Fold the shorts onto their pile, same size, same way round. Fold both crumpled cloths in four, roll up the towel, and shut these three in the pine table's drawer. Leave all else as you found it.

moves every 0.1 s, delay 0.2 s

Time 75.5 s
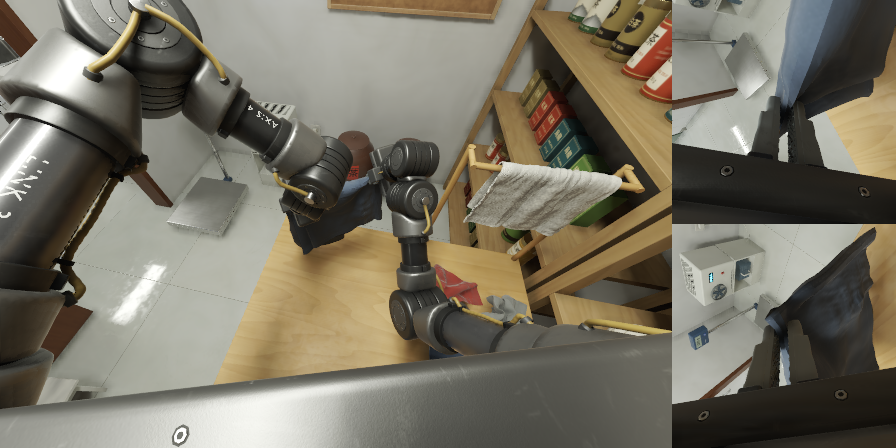C555 R520623378475577558530563429010e539632287 L469623356476577558531563429009e446524320 E494554

hold
hold
hold
hold
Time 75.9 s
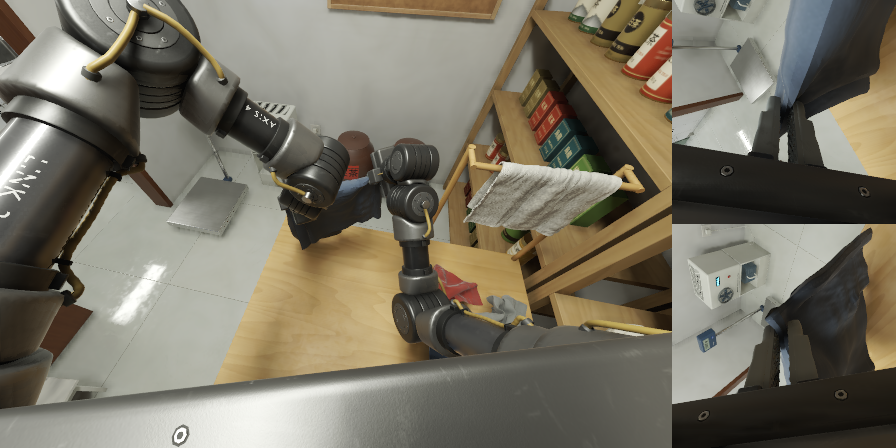C555 R520623378476577559529564429010e540632287 L468623357476577559529564429009e446524320 E494554

hold
hold
L499499499
hold
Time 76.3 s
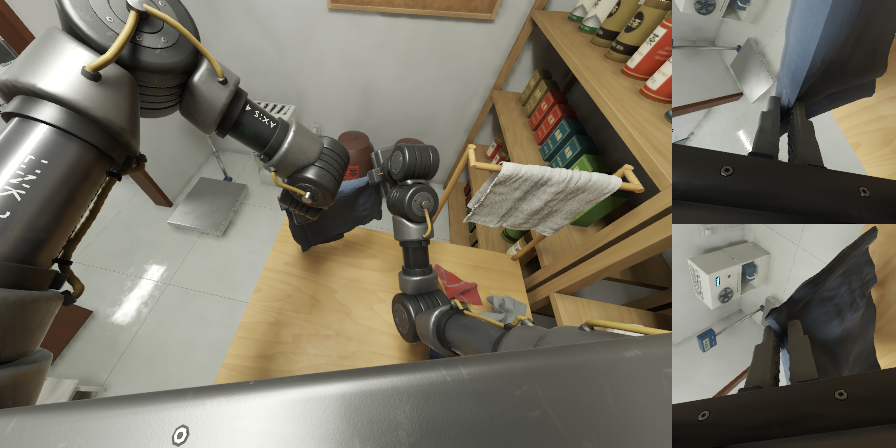C555 R520623378476577559529564429010e540632287 L468623357476577559529564429009e446524320 E494554

hold
hold
hold
hold
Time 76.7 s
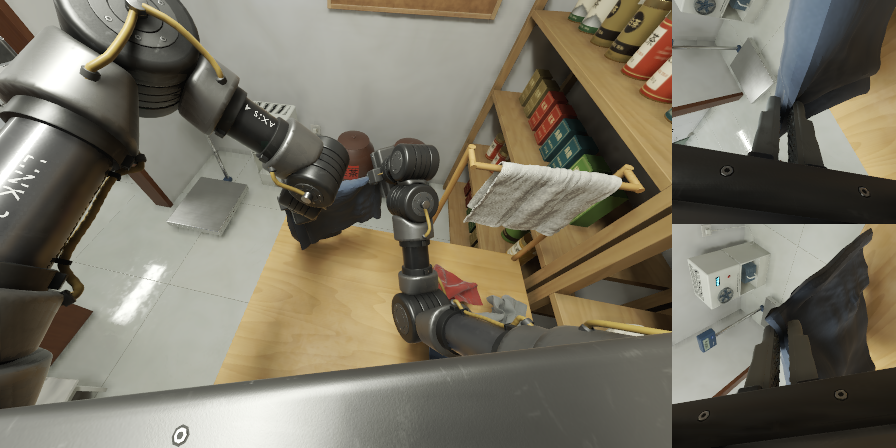C555 R520623378476577559529564429010e540632287 L468623357476577559529564429009e446524320 E494554

hold
B496500500
B485500500
R501498498 L500499498501501500500 B470500500
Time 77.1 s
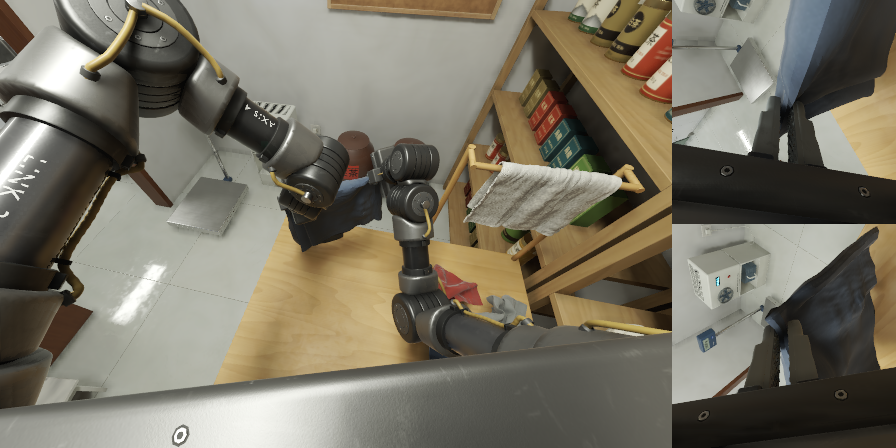C555 R520623378476577559529564429010e540632287 L468623357476577559529564429009e446524320 E494554

B456500500
B446500500
B439500501
B436500501
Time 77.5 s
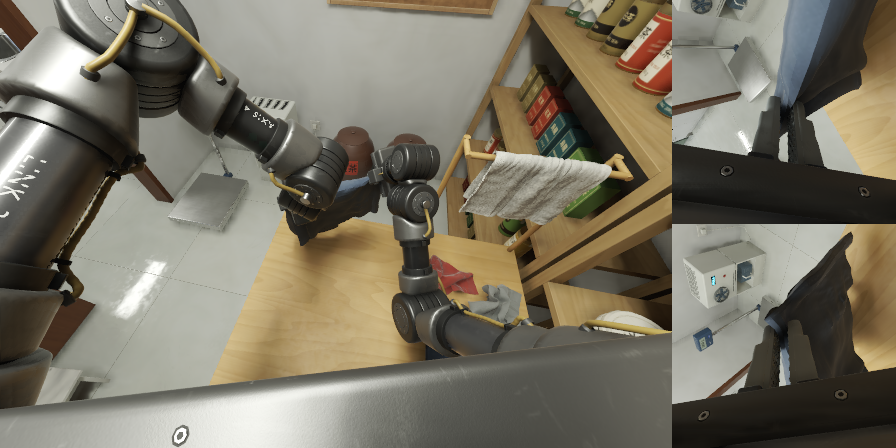C555 R520624377476577559529564428010e540632287 L468624356477577559528564429009e446524320 E494554

B438500501
L500501503 B445500500
B456500500
B469500500
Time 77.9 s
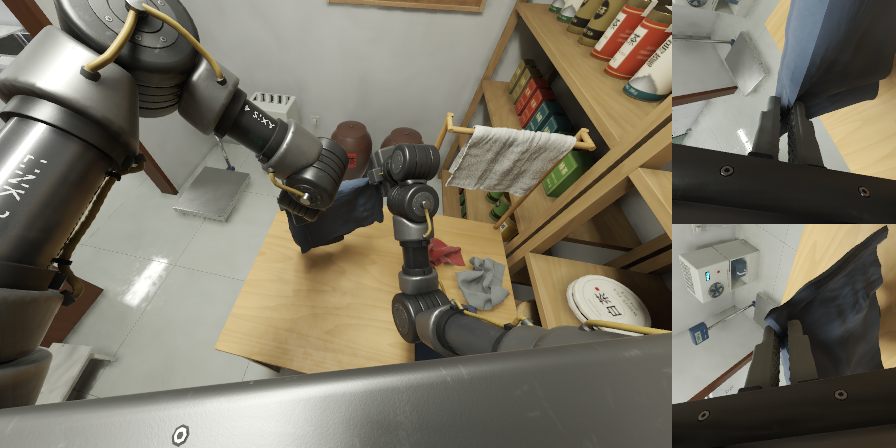C554 R520623378476577560529564429010e540632291 L468623357476576560528565429009e445524324 E494554

B484500500
B494500496
B494500485
B488500470
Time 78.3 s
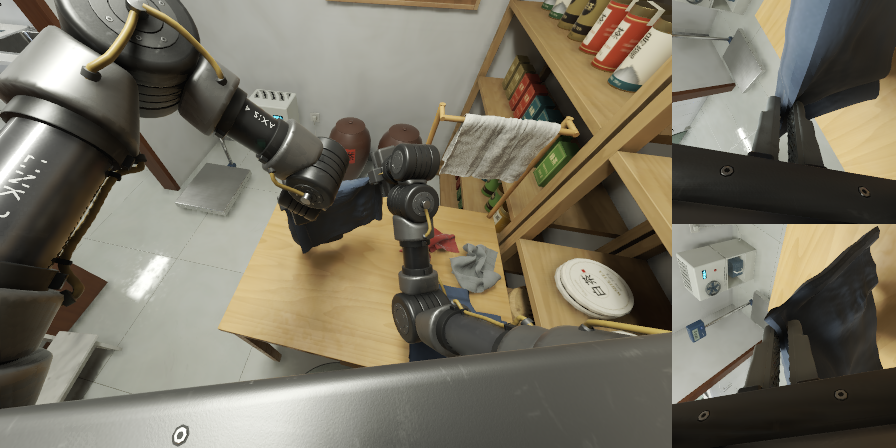C554 R520622378476576560529565429010e540632289 L468623358476576560528565429009e446524322 E494554

B480501455
R505495493 L505495493 B475501444
R505496493501501500500 B469502434
B466502427
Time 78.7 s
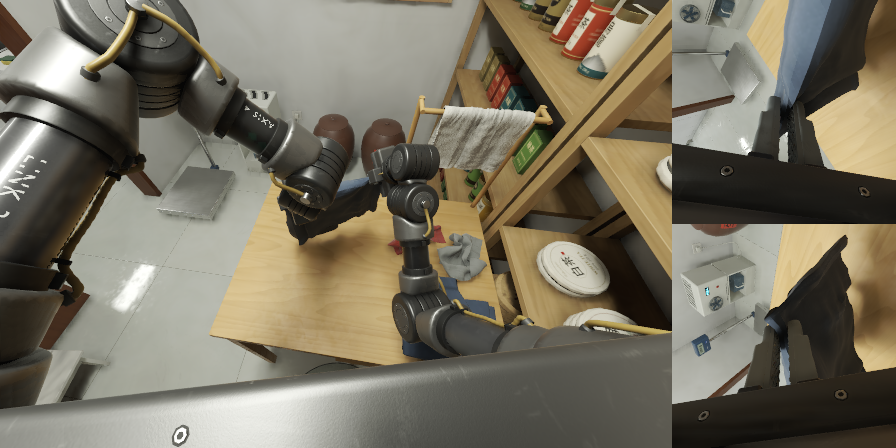C555 R521624377476577559529564428009e540632287 L469624356477577560529564429009e444524318 E494554

B464503422
R499500501 B464503420
L499500499 B464503422
B465502426
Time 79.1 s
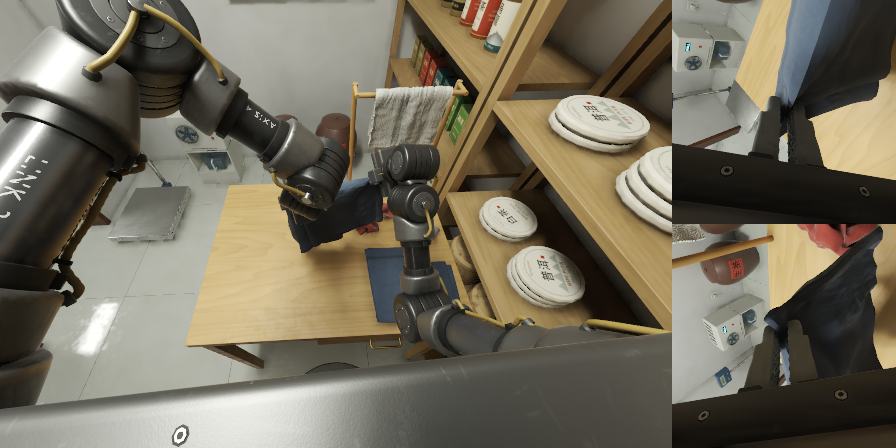C555 R521623378476577560528564429009e539632290 L469623357476577560528564429009e443524320 E494554

B468502432
B472502439
B477501450
R497501502 B483501463
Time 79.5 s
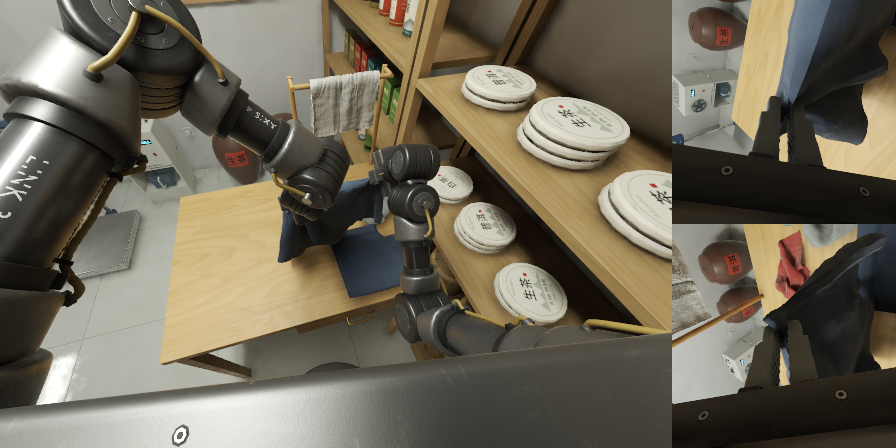C554 R521623378476577560528564429009e538632290 L468623357476576560528565429008e443524321 E494554

L497500502 B489501476
R497500501
L497500501
hold
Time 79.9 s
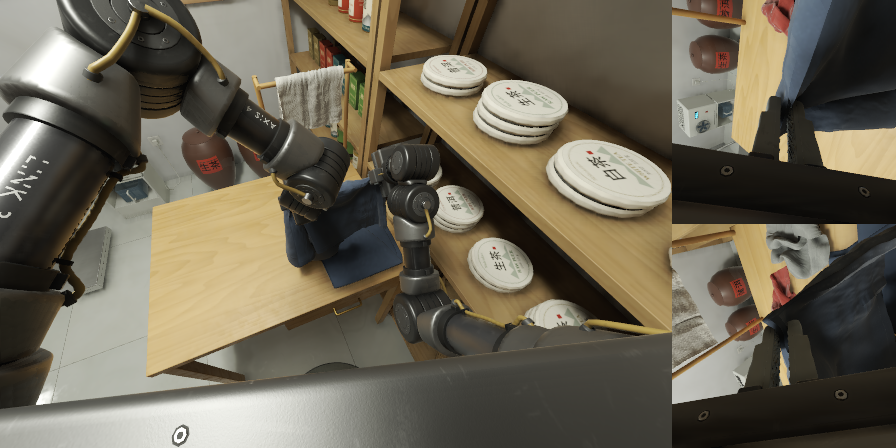C554 R521623378476577560528564429009e540632288 L468623357476576560528565429008e446524321 E494554

hold
R500500500500499500500
hold
hold
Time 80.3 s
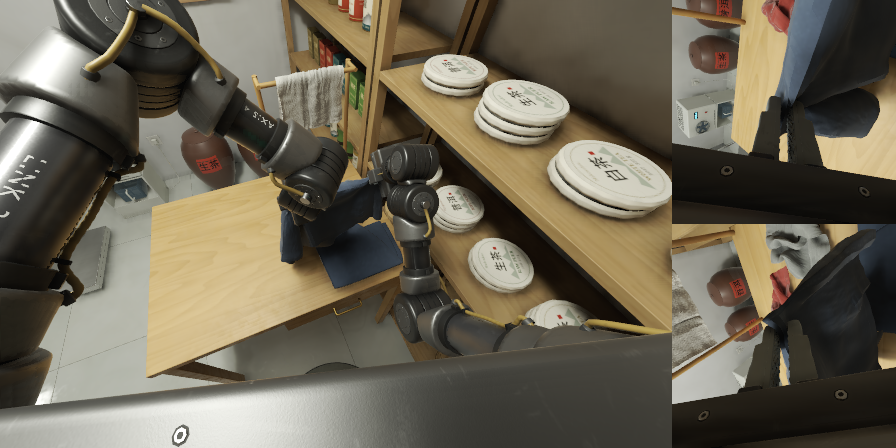C555 R520623377477577560528564429009e542632287 L468623357477577560528564429008e446524319 E494554

hold
hold
B500500500
hold
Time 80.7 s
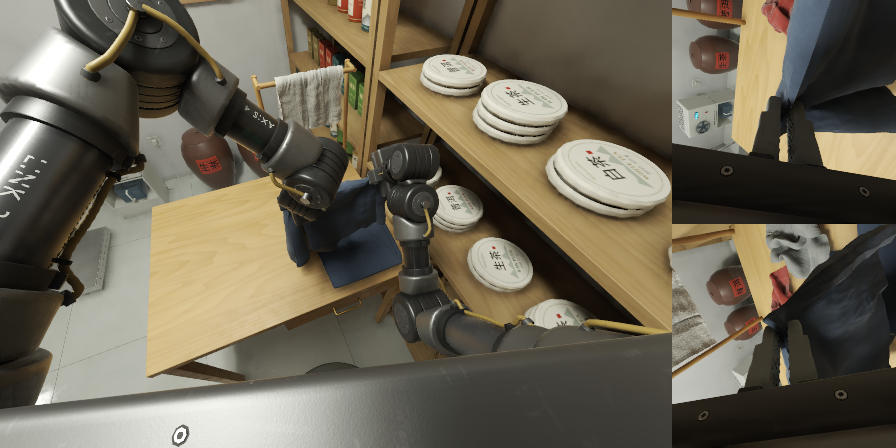C555 R520623378476577559529564429009e540632287 L468623357476576560528564429008e446524320 E494554

hold
hold
hold
hold
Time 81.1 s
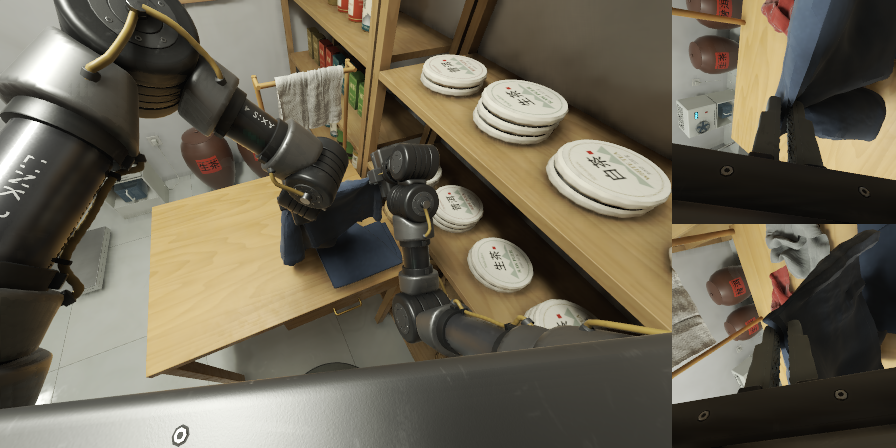C555 R520623378476577559529564429009e540632287 L468623357476576560528564429008e446524320 E494554

hold
hold
hold
hold
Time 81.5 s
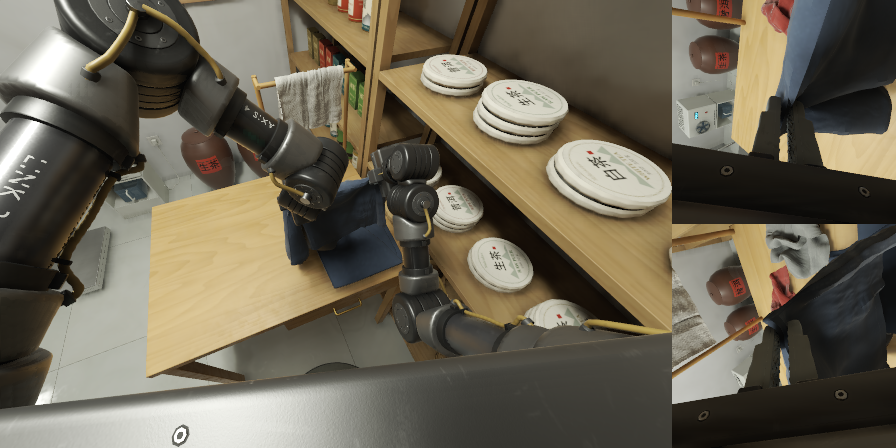C555 R520623378476577559529564429009e540632287 L468623357476577560528564429008e446524320 E494554

hold
hold
hold
hold
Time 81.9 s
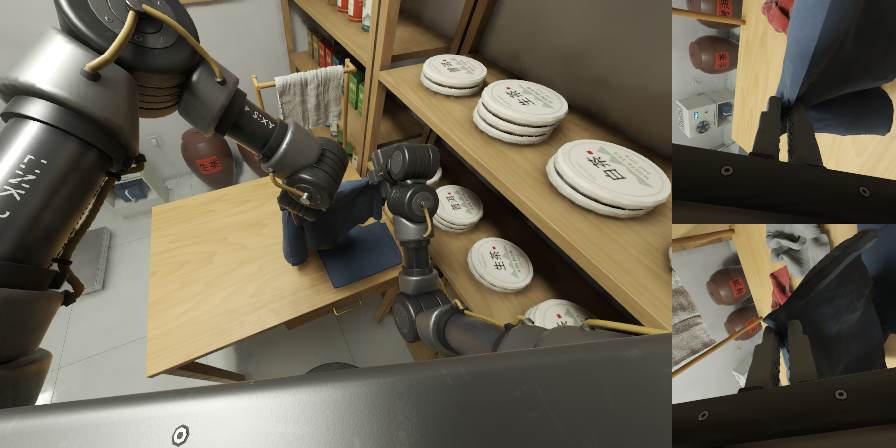C555 R520623378476577559529564429009e540632287 L468623357476577560528564429008e446524320 E494554

hold
hold
hold
hold
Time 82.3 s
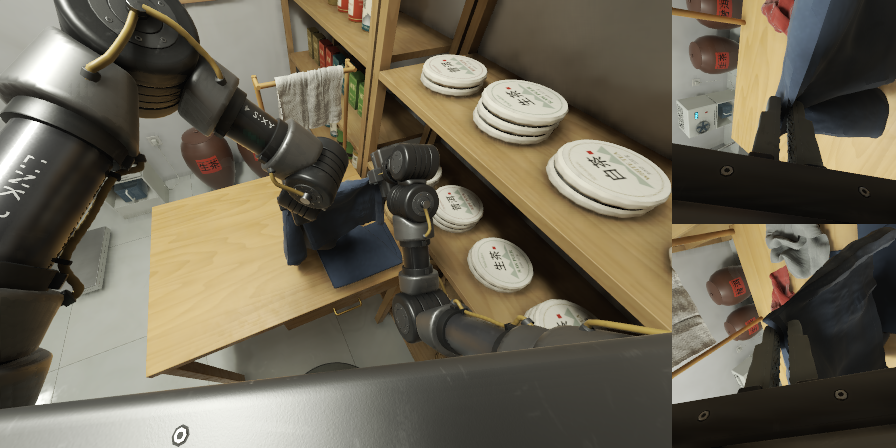C555 R520623378476577559529564429009e540632287 L468623357476576560528564429008e446524320 E494554

hold
hold
hold
hold
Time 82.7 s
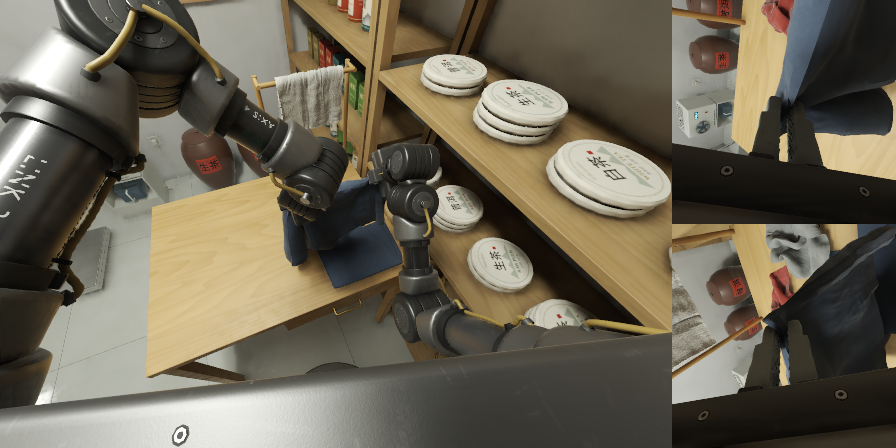C555 R520623378476577559529564429009e540632287 L468623357476577560528564429008e446524320 E494554

hold
hold
hold
hold
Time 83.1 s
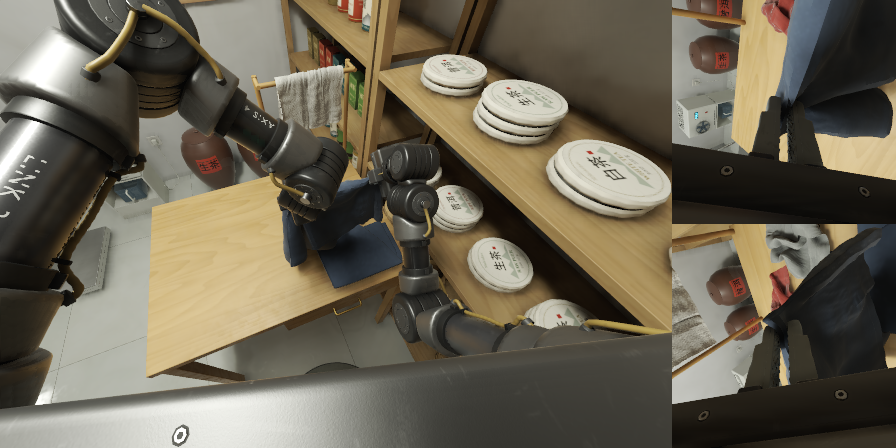C555 R520623378476577559529564429009e540632287 L468623357476576560528564429008e446524320 E494554

hold
hold
hold
hold
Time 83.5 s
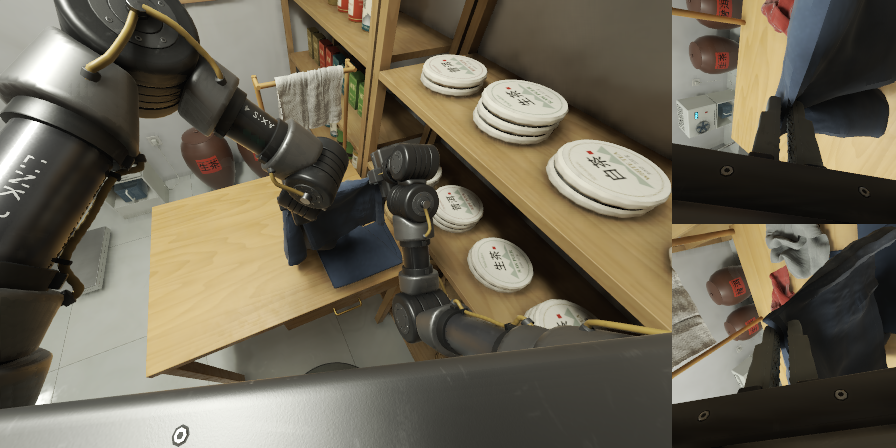C555 R520623378476577559529564429009e540632287 L468623357476577560528564429008e446524320 E494554

hold
hold
hold
hold
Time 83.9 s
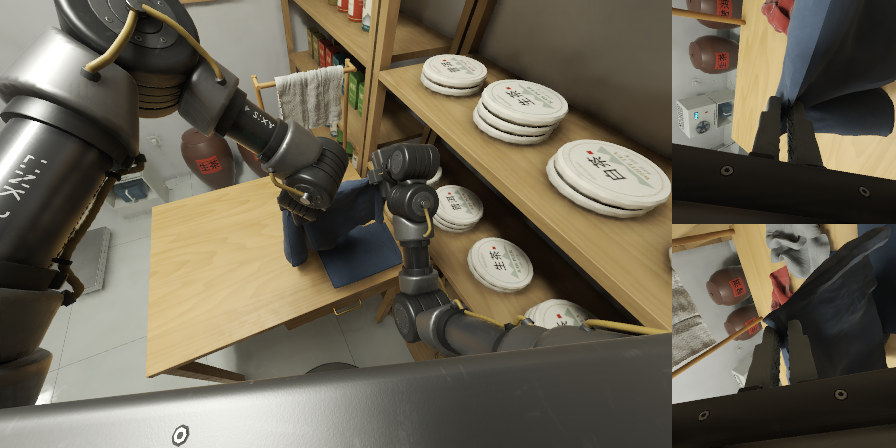C555 R520623378476577559529564429009e540632287 L468623357476576560528564429008e446524320 E494554

hold
hold
hold
hold
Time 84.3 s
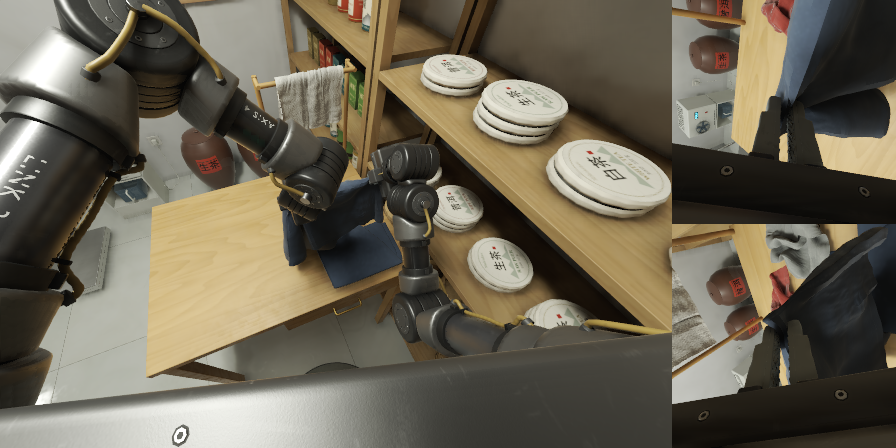C555 R520623378476577559529564429009e540632287 L468623357476577560528564429008e446524320 E494554

hold
hold
R500500502 L500500502
R500500506 L500500505
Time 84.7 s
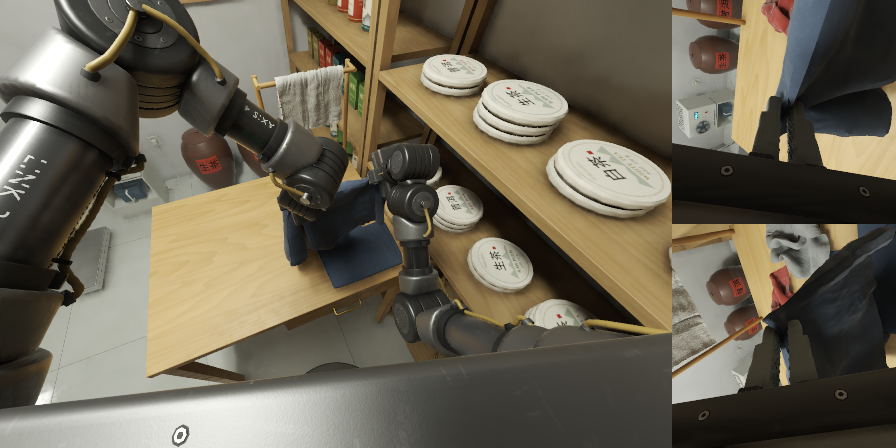C555 R520623378476577559529564429009e540632287 L468623357476576560528564429008e446524320 E494554

R499501511 L499501511
R499501515 L499501515
R499502520 L499502520
R499502523 L499502523
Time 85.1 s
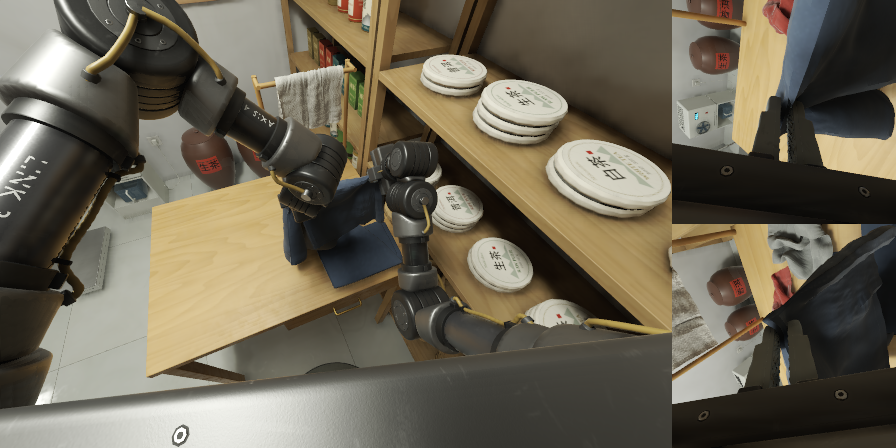C555 R520624381476577559529564429009e540631289 L468624361476577560528564429008e444525321 E494554

R499502525 L500502524e492511504
R499503525 L499501525e489514505
R499502525 L499502525
R499502525 L498502525500500500500
